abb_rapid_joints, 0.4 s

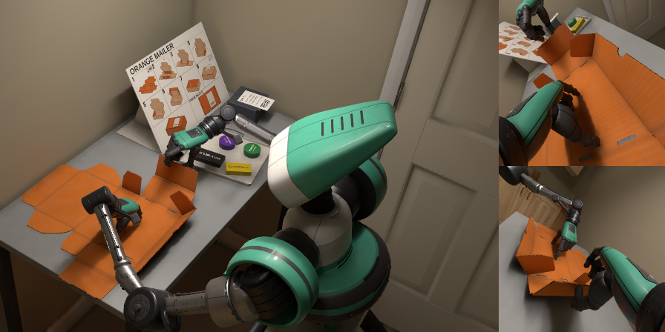R joints 42 44 -19 92 101 -67 -54, 564 -179 903, 18 44 -88, 33 82 47, 27, tips 16 17 107, 16 76 108, 6 44 74, -10 40 66, -21 39 59. L joints 62 20 -43 74 75 -81 -53, 567 38 814, 0 -1 -100, -5 100 -1, 67, tips 18 10 123, 14 -101 125, 6 -44 73, -10 -41 65, -21 -40 58. Torso joints 194. Base. Camera -243 1056 2158, 32 -70 -64, -86 -50 12
T_ROB_R: MoveAbsJ [41.8,44.1,-18.7,92.2,101.3,-66.7,-54.3], vmax, fine, tool0;
T_ROB_R: g_MoveTo 27.4;
T_ROB_R: Set_thumb [15.8,17.5,106.5];
T_ROB_R: Set_index [16.2,76.0,107.6];
T_ROB_R: Set_middle [5.9,43.9,73.9];
T_ROB_R: Set_ring [-10.1,40.2,65.7];
T_ROB_R: Set_little [-21.4,38.8,59.4];
T_ROB_L: MoveAbsJ [61.7,19.8,-42.9,73.8,75.1,-81.5,-53.1], vmax, fine, tool0;
T_ROB_L: g_MoveTo 67.5;
T_ROB_L: Set_thumb [18.2,10.2,123.1];
T_ROB_L: Set_index [13.8,-100.7,124.6];
T_ROB_L: Set_middle [6.3,-43.8,72.6];
T_ROB_L: Set_ring [-9.8,-40.7,65.1];
T_ROB_L: Set_little [-21.4,-39.7,58.2];
Set_torso [194.4];
Set_base [0.0,0.0,0.0];

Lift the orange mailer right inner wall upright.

T_ROB_R: MoveAbsJ [50.8,36.7,-24.3,88.4,105.0,-72.7,-57.0], vmax, fine, tool0;
T_ROB_R: g_MoveTo 27.3;
T_ROB_R: Set_thumb [16.5,17.4,106.5];
T_ROB_R: Set_index [16.2,75.9,107.7];
T_ROB_R: Set_middle [5.9,43.9,73.8];
T_ROB_R: Set_ring [-10.2,40.5,65.9];
T_ROB_R: Set_little [-21.6,38.5,60.0];
T_ROB_L: MoveAbsJ [60.8,19.5,-42.9,71.9,75.7,-80.7,-55.5], vmax, fine, tool0;
T_ROB_L: g_MoveTo 52.4;
T_ROB_L: Set_thumb [15.4,3.1,124.5];
T_ROB_L: Set_index [15.4,-96.5,125.6];
T_ROB_L: Set_middle [6.3,-43.9,72.7];
T_ROB_L: Set_ring [-9.8,-40.8,65.3];
T_ROB_L: Set_little [-21.2,-39.4,57.6];
Set_torso [192.4];
